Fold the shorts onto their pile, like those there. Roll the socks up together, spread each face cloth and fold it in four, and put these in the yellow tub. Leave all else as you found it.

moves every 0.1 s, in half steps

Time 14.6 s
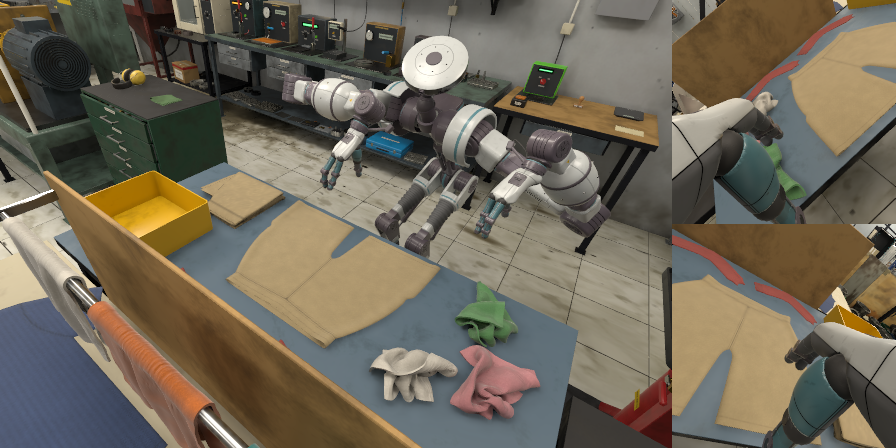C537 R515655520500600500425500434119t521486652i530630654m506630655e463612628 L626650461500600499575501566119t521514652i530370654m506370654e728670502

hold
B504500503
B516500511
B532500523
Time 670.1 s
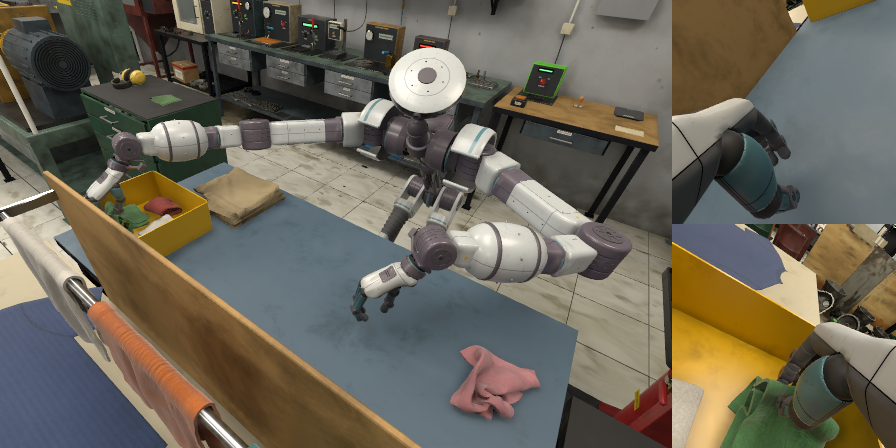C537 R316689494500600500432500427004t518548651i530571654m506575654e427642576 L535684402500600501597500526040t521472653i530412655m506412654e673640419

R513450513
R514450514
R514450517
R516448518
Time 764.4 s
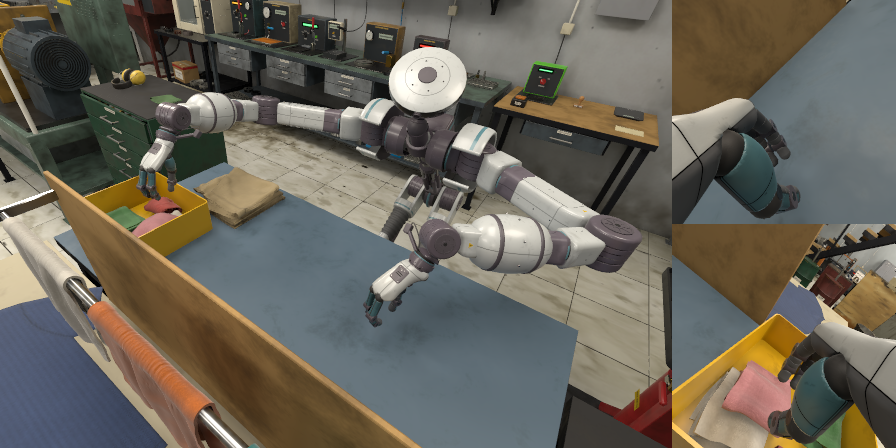C537 R361667501497600495458494409043t521526653i530589655m506590655e430636624 L541684401500600500583500555040t522472653i530412655m505412655e679635421

R496562501e500516503
R497556500m500499500e500512503
R499548499
R500544500
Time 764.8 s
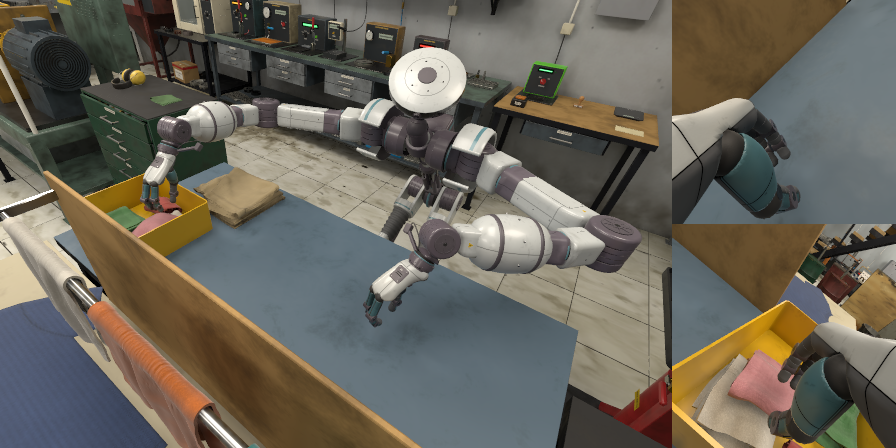C537 R361679501497600495460495409043t521526653i530589655m506589655e430638625 L541684401500600500583500555040t522472653i530412655m505412655e679635421

R500538500
R499534499t500501500
R500530500
R500528500
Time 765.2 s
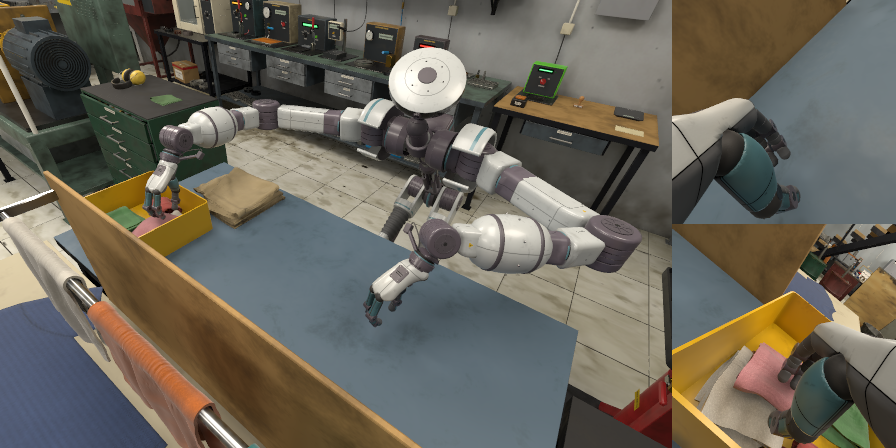C537 R361686501498600495460495409042t521527653i530589655m506589655e430640625 L541684401500600500583500555040t522472653i530412655m505412655e679635421

R500524500
R500522500
R500518500
R500512500
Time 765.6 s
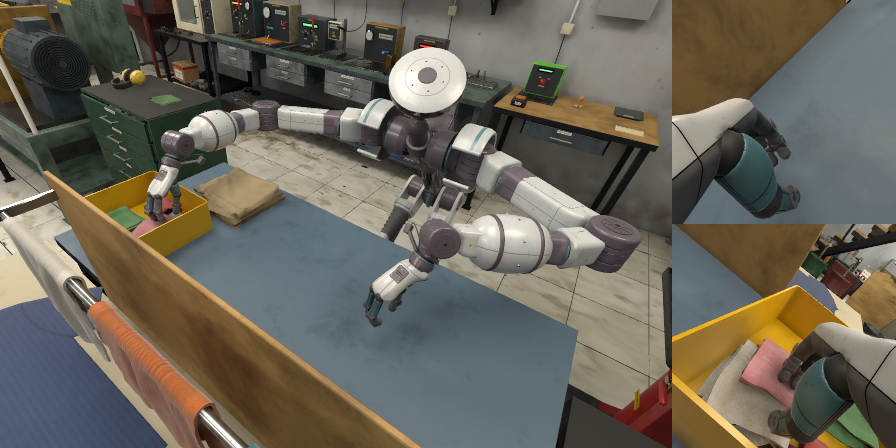C537 R361691501498600495460495409042t521527653i530589655m506589655e430642626 L541684401500600500583500555040t522472653i530412655m505412655e679635421

R500508500
hold
hold
hold
R499504499i500499500m500499500
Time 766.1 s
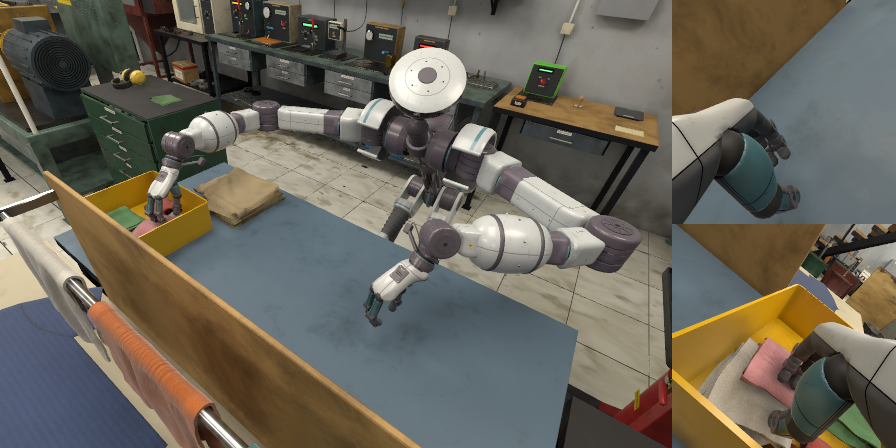C537 R361691501497600495460494409042t521527653i530589655m506589655e430642626 L541684401500600500583500555040t522472653i530412655m505412655e679635421

R499506499497500500500t500501500
R499508499t500503500i500498500
R497510500496500501500t500501500i500499500m500499500
R499510499t500501500i500499500
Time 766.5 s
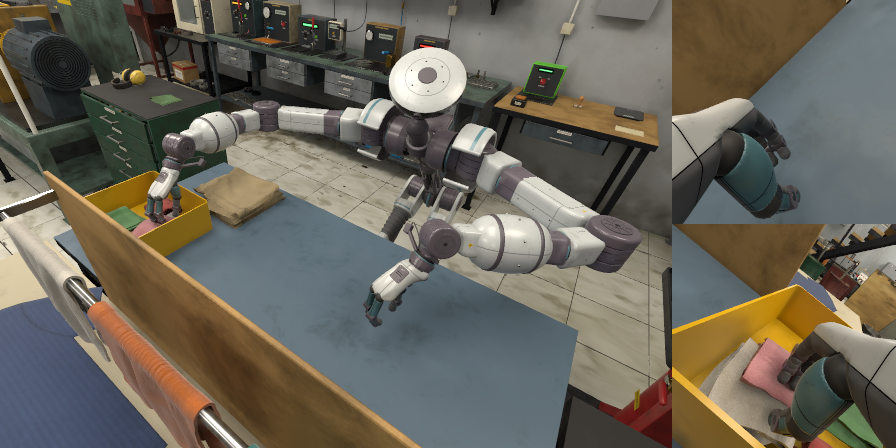C537 R360692501497600492460492409038t521529653i530587654m506587654e430642626 L541684401500600500583500555040t522472653i530412655m505412655e679635421

R499510499499500501500
R500508500499500501500
R500508500
Ri500501500
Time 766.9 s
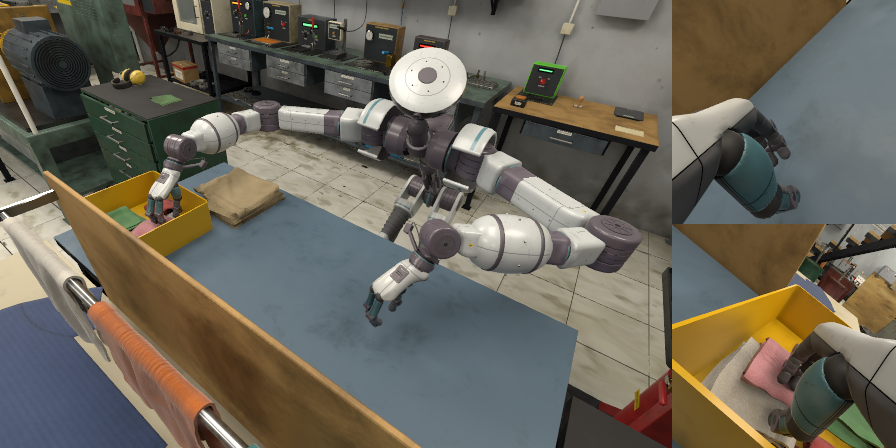C537 R360693501496600491460490409038t521529653i530586654m506587654e430643627 L541684401500600500583500555040t522472653i530412655m505412655e678635421

hold
R499506499
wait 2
Ri500501501
R500504497503500497500i500501500
R499504496507500496500t500504500i500498500m500499500
R499502493508498497500t500501500
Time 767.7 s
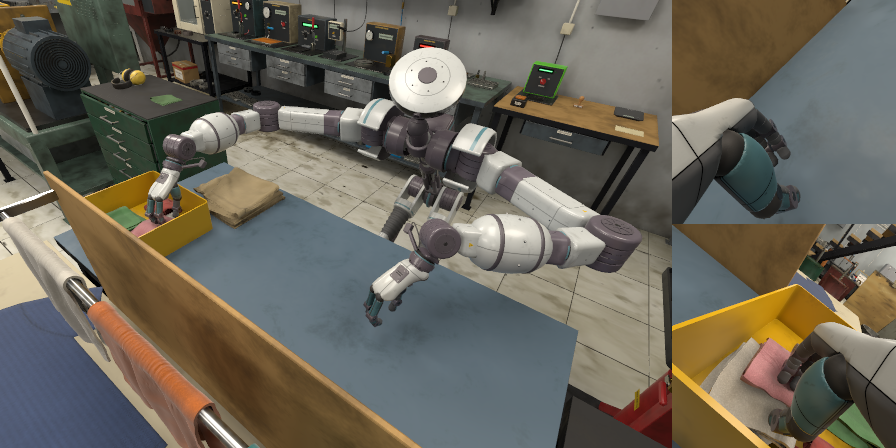C537 R360693501497600493460492409037t521530653i530586654m506586654e430643626 L541684401500600500583500555040t522472653i530412655m505412655e678635421

R497504494i500500501m500501500
R497504494t501507499i500496499m500498500
R499506496t500501500i500499500m500500501
R499506496500500500500t500503500i500496500m500496501
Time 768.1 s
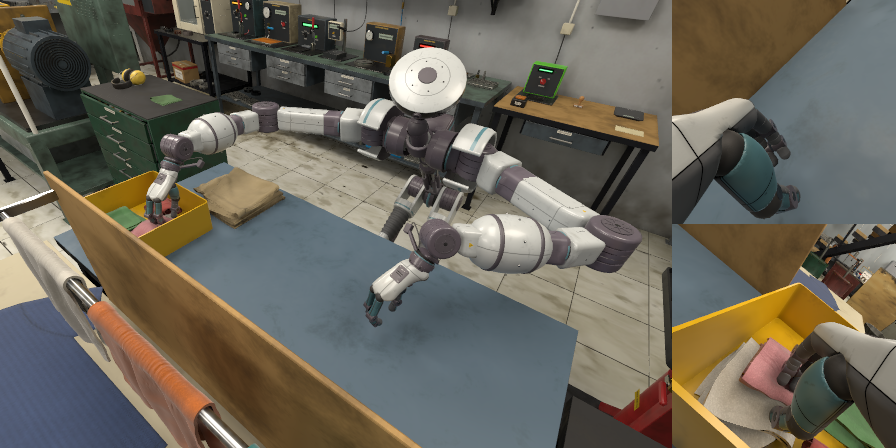C537 R360693500497600495461494408031t522533653i530584654m506584654e430643624 L541684401500600500583500555040t522472653i530412655m505412655e679635421

R499506496t500503500
R499504496497500500500t500504500i500496500m500495500
R497504494t500504500i500496500m500496500
R499506496t500505500i500496500m500496500
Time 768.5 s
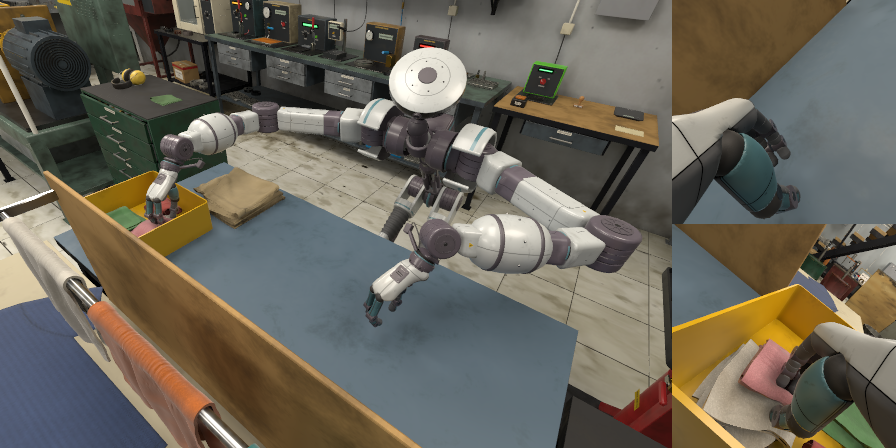C537 R359693499497600493460493408026t522534653i530580655m506580654e430643624 L541684401500600500583500555040t522472653i530412655m505412655e678635421

R499504493t500505500m500497500
Rt500506500i500496500m500496500
R499504493t501508498i500495499m500497499
Rt501516496i500490497m500495498
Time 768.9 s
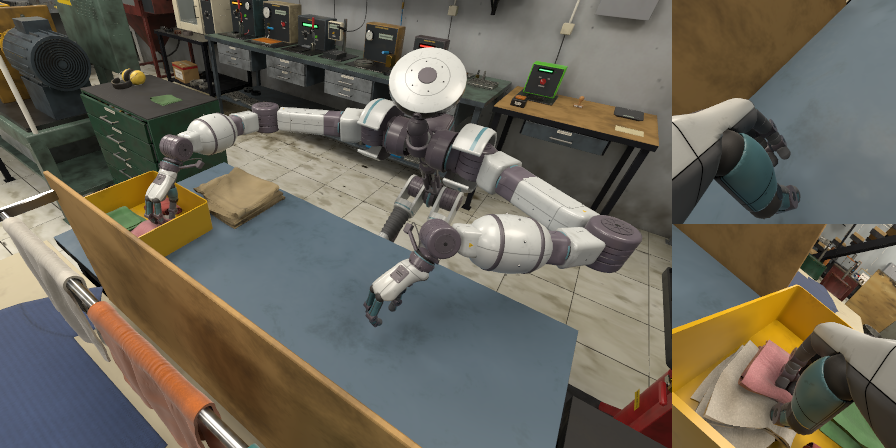C537 R359693498497600493460493408021t521536654i530577655m506577655e429643623 L541684401500600500583500555040t522472653i530412655m505412655e678635421

R497504494t500502500i500496500m500497500
Rt500499500i500501500m500496500
R499502496m500496500
Rm500495500
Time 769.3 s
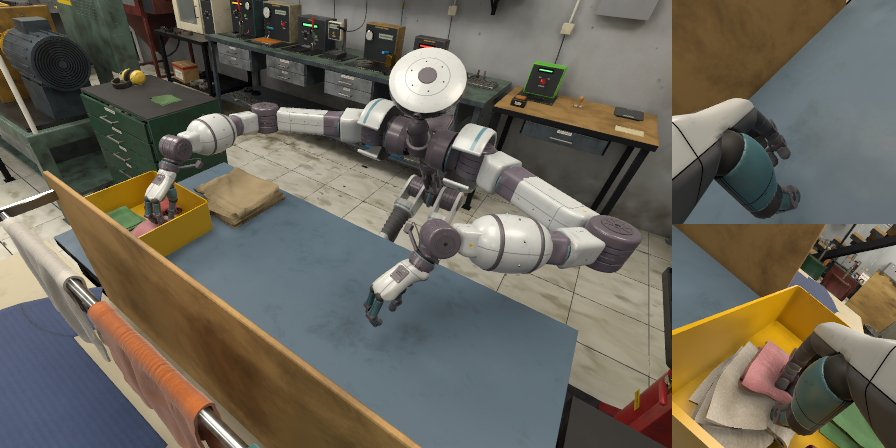C537 R359693498497600493460493408018t521535654i530575654m506573654e429643623 L541684401500600500583500555040t522472653i530412655m505412655e679635421

Rm500495500
Rm500495500
Ri500502501m500494500
Rm500494500
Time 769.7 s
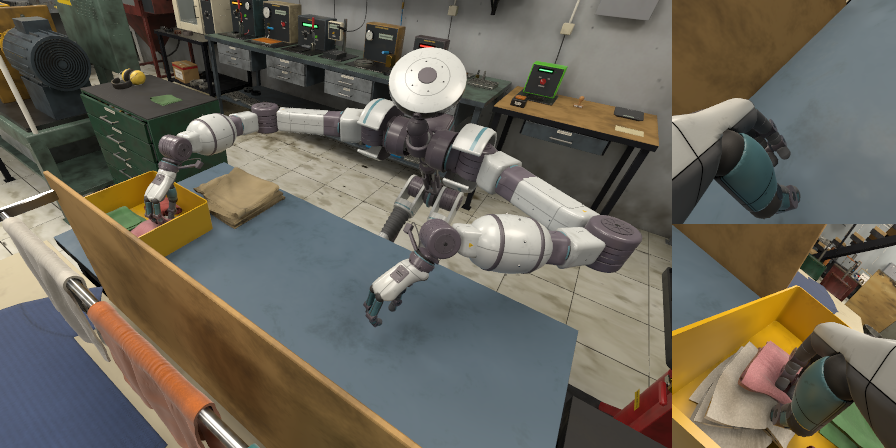C537 R359692498497600493460493408017t521535654i530575654m506569656e429643622 L541684401500600500583500555040t522472653i530412655m505412655e679635421

Rt500504499i500501500m500498499
Rt501515497i500492498m500495497
Rt500504500i500498500m500497499
Rt500501500i500497500m500498499
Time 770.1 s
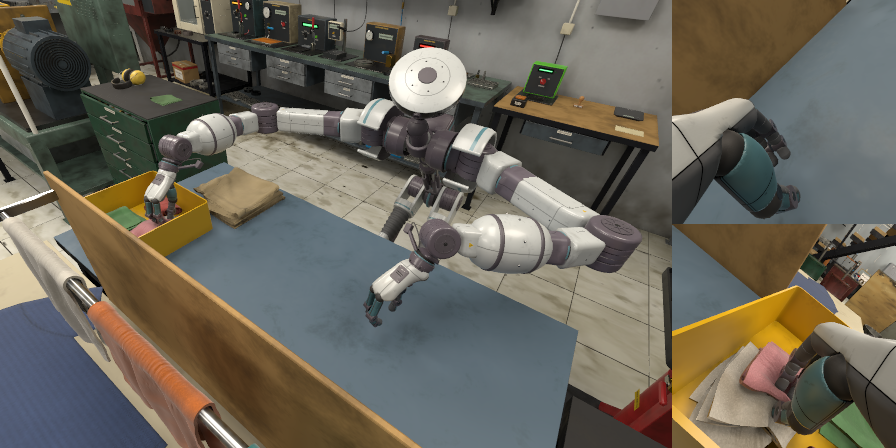C537 R359692497497600493461493408012t521538653i530573654m505568655e429643622 L541684401500600500583500555040t522472653i530412655m505412655e679635421

Ri500496500
hold
Ri500495500
Ri500495500
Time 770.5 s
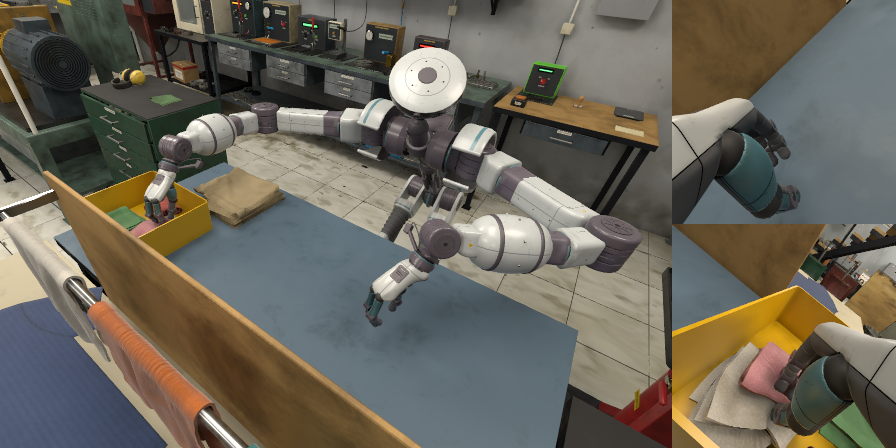C537 R359692497497600493460493408013t521536654i530571655m505567655e429643622 L541684401500600500583500555040t522472653i530412655m505412655e679635421

R500502500i500494500
R500500500i500492499
R500498500i500491499
R500496500t502512498i500491497m501497499e499490499
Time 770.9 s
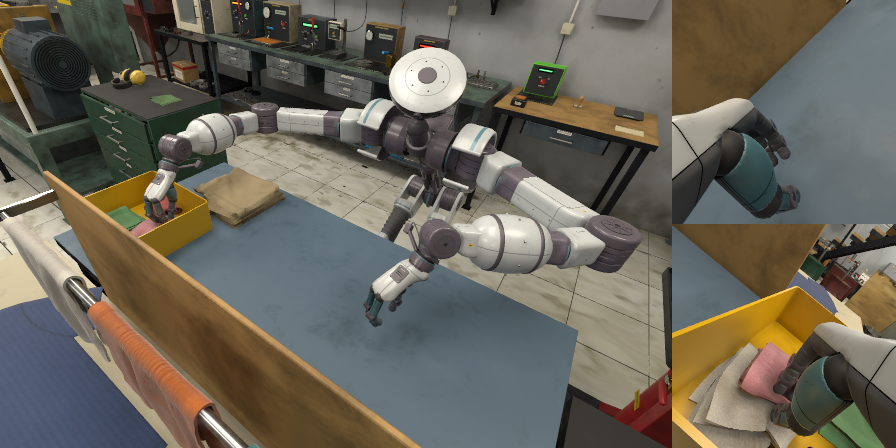C537 R359692497497600493460493408012t520535654i530567656m505567654e429643622 L541684401500600500583500555040t522472653i530412655m505412655e679635421

R500492500t503523494i499485494m501493497
R500492500t504533489i499480491m501490496
R500494500t504531489i499480491m500491496
R500494500m500491496
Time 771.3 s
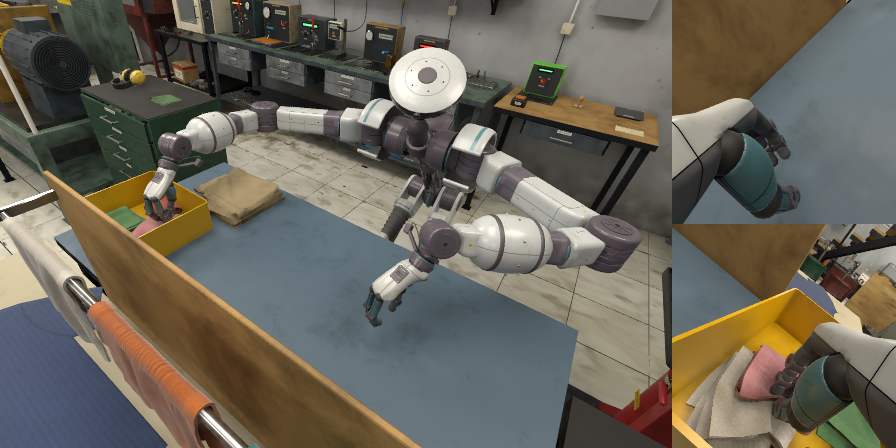C537 R359691497497600493460493408001t521542653i532563655m506563654e429642622 L541684401500600500583500555040t522472653i530412655m505412655e679635421

Ri496480491
R500496500t506529489i502479491m501491496
Rt505530489i500478491
Ri497479491m501491496
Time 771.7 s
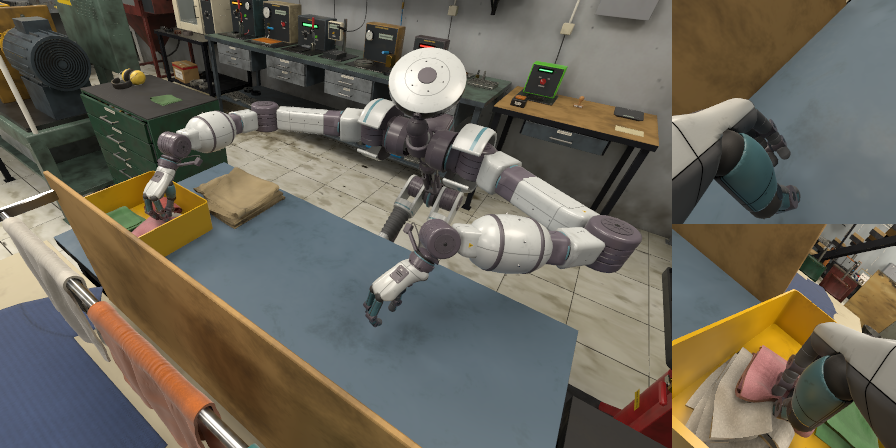C537 R359690497497600493460493408000t521542653i531563655m505562653e429641622 L541684401500600500583500555040t522472653i530412655m505412655e679635421

hold
Rt504532488i497479491m501491496
hold
R500502500m501491496
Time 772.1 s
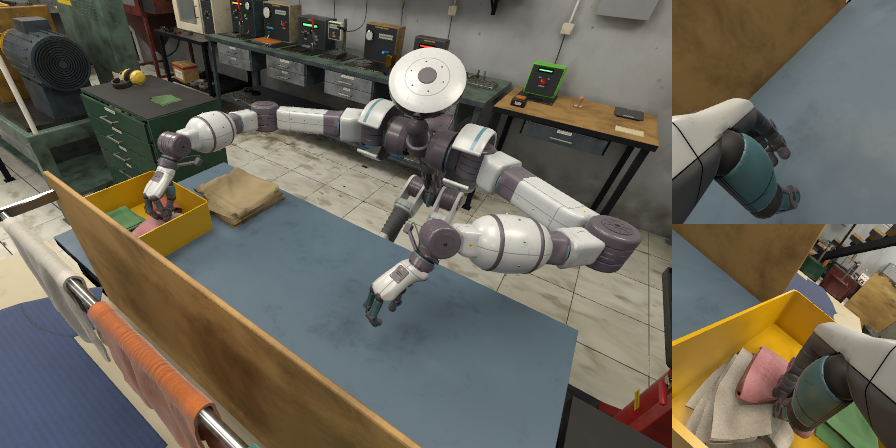C537 R359690497497600493460493408000t520541654i529561654m505561654e429641622 L541684401500600500583500555040t522472653i530412655m505412655e679635421

R500506500
R500508500t505534488
R500512500m502491495
R500512500
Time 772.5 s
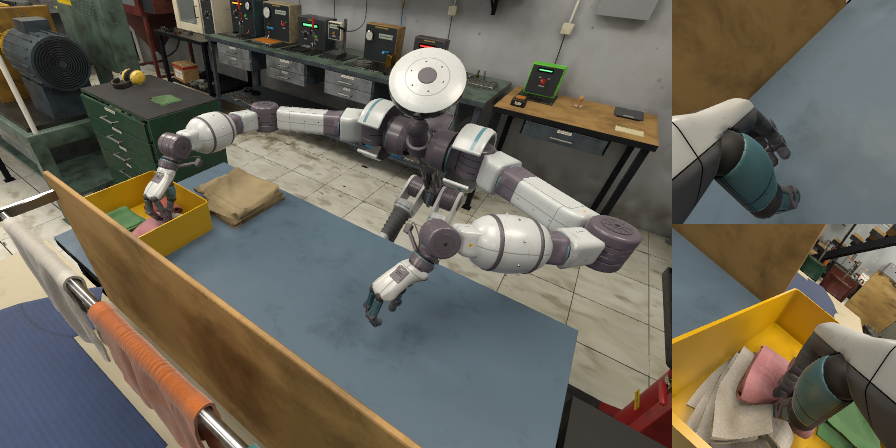C537 R359691497497600493460493408000t520541654i528562654m505561654e429642622 L541684401500600500583500555040t522472653i530412655m505412655e679635421

R500514500t505534487
R499512499m501490495
R499510499
R500508500499500501500t505530489i500483493m501493496
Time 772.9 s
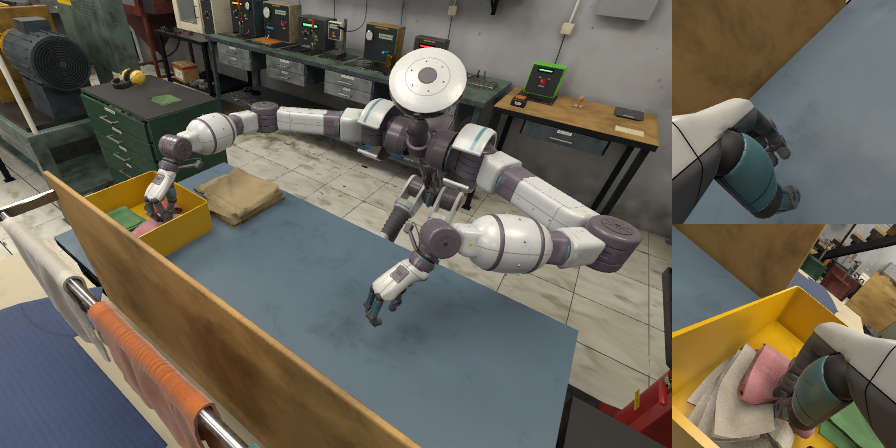C537 R359692497497600493460493408000t519541654i528562654m505560654e429642622 L541684401500600500583500555040t522472653i530412655m505412655e679635421

R500508503494500503500t503521494i501492496m502498498
R500510506t503509499i502504500m501507500
Rt503505500i503507501m501508501
R503508503t502505499i502504499m500507500
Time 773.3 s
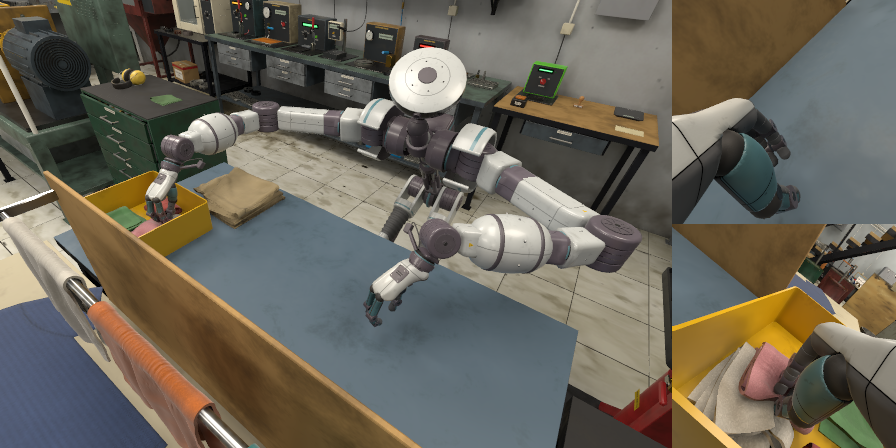C537 R359693499496599491460490409003t520544654i529569656m506566654e430642625 L541684401500600500583500555040t522472653i530412655m505412655e678635421

Ri502503498m500505500
R503508503501500499500t502502499i501502498m500506500
R503506503i500502499m500506501
R503506503t502498499i500503499m500508501
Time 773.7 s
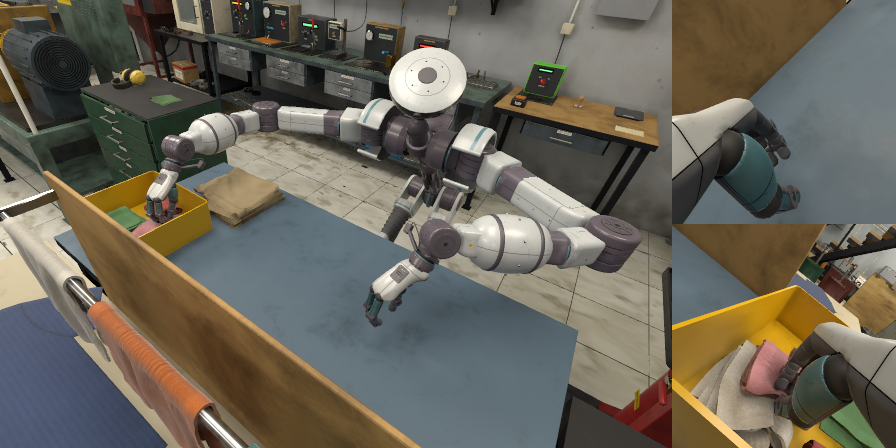C537 R359693499496600491460490409007t521545653i531573654m506571653e430642625 L541684401500600500583500555040t522472653i530412655m505412655e679635421

R503506503t502497499i500502499
R503506503501500499500t502494500i500503500m500508501
R501504504t501494500i499503500m500508501
R501504504503500500500t500491500i499506500m500510501
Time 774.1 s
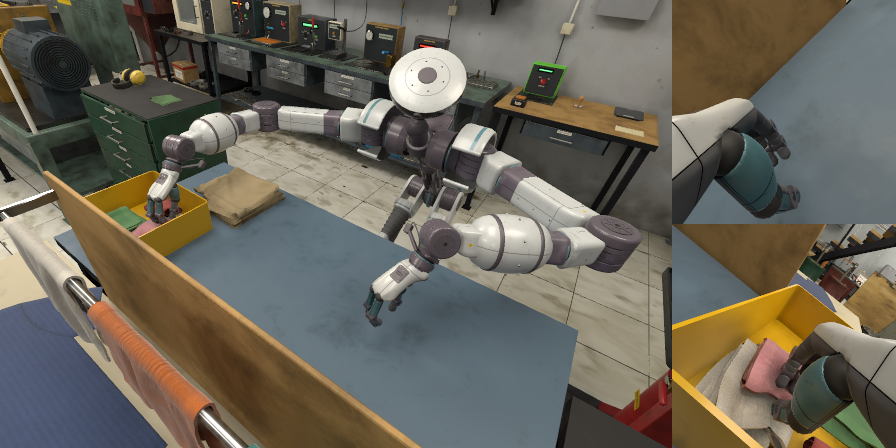C537 R360693500496600492460491409019t523540653i530579654m506579654e430642626 L541684401500600500583500555040t522472653i530412655m505412655e679635421

R501504504t499495500m500508501
R501504504501500499500t499495501i500507500m500510501
R501504504t499494501i500509501m500511501
R501504504t500491500i500512500m500513500
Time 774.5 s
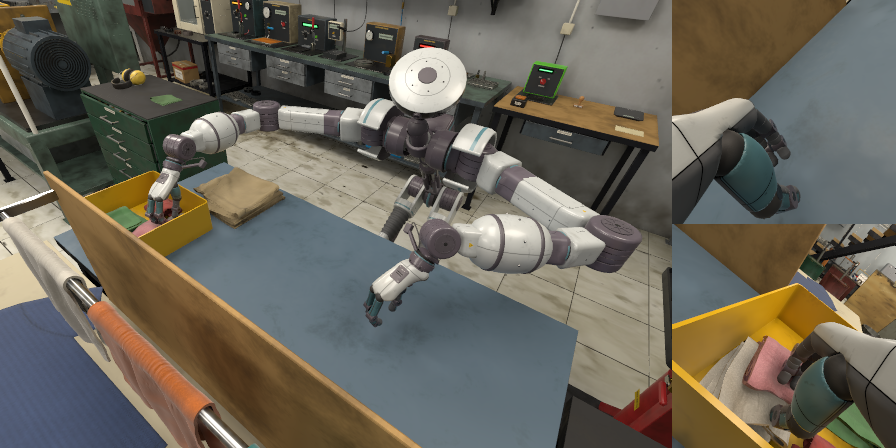C537 R360693501497600492460492409033t522534653i530585654m506587654e430642627 L541684401500600500583500555040t522472653i530412655m505412655e679635421

Rt500493500i499510500m500511500
Rm500507500
Rm500502500
Ri500500501m500499501
Ri500498501m500498501
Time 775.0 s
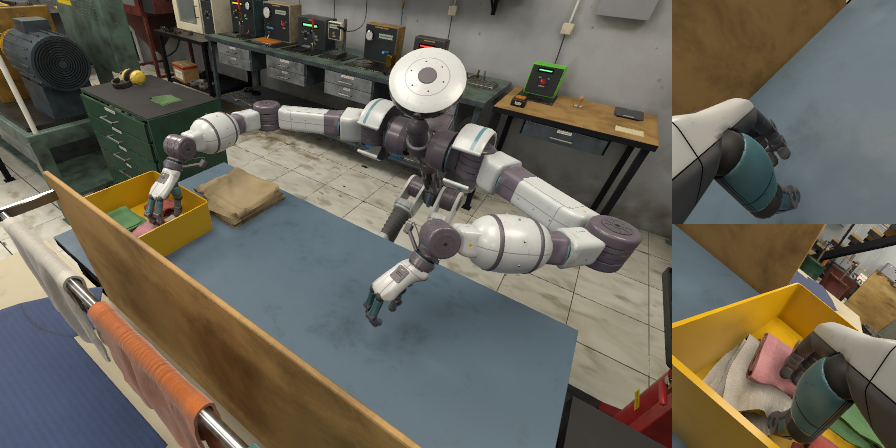C537 R361693501497600492460492409051t521526653i529596654m506598654e430642627 L541684401500600500583500555040t522472653i530412655m505412655e679635421

Ri500497501m500497501
Ri500497500m500496500
Ri501497500m500495500
R500502500i501497500m500495500
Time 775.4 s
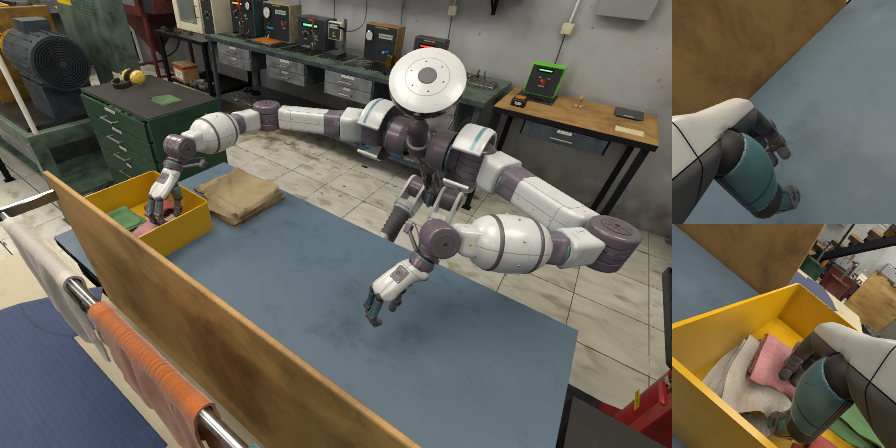C537 R361693501497600492460492409047t521526653i530593655m506593655e430642627 L541684401500600500583500555040t522472653i530412655m505412655e679635421

R500496500i500497500m500496500
R500490500i500497500m500497500
R501482499m500497500
R501476499
